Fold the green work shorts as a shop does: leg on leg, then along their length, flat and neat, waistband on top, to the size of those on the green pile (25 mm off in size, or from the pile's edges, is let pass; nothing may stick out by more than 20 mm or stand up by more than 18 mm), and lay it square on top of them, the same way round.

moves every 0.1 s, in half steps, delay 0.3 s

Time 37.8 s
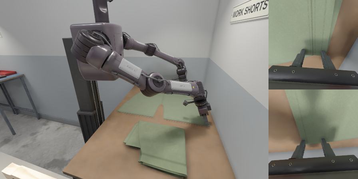C524 R610634409535593488532500595046e516553376 L615634514525597492532500595046e531532526

R496500499500500500494 L495500497500500500494
R496500501 L494500496
R497500503500500500490 L496500493500500500490
R497500503e506486517 L495500491
R496500501502500499493e507486515 L493500492498500501492
R497500503e508488516 L493500492
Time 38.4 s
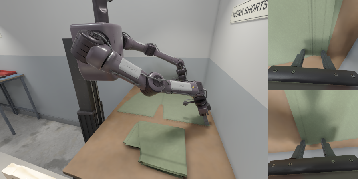C524 R610634409535593488532500595044e516553377 L615634514525596492532500595046e531532526

R497500503500500500494e506490519 L493500492501500502495
R497500505e504492520 L493502492
R497500503500500500494e504492520 L495502491500500500494
R497500503 L495500491
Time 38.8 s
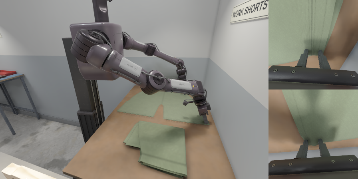C524 R610634410535593488532500595029e517551378 L615634513525596491532500595029e531532526

R499500503500500500494 L493502492500500500494
R497500505 L493502492
R497500503502502499494 L495502491500500500493
R499500504502502499494 L494502489500500500493
